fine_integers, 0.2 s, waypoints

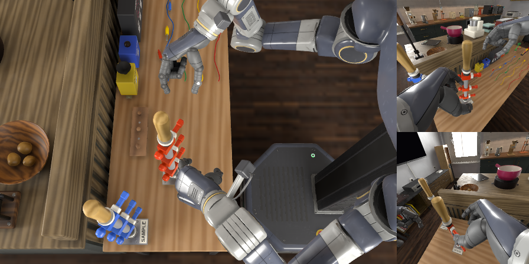R 516 -68 1150, -1 68 -73, 100 1 0, 31, tips 15 15 124, 15 78 126, 6 43 74, -10 40 66, -22 39 60. L 465 108 1105, -19 -54 -82, -94 34 0, 34, tips 15 -13 125, 15 -80 126, 6 -43 74, -10 -40 66, -21 -40 59. Base. Camera 480 329 1920, -1 -35 -94, -100 0 1
51620,-6799,115022,-17750,-17936,-6967,3076,1509,1493,12419,1518,7816,12552,644,4320,7390,-1001,4027,6583,-2164,3944,5968,46463,10842,110509,15013,-21292,4710,3396,1478,-1285,12462,1493,-8046,12552,634,-4315,7383,-987,-4021,6589,-2143,-3951,5941,0,0,0

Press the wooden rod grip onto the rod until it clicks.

done
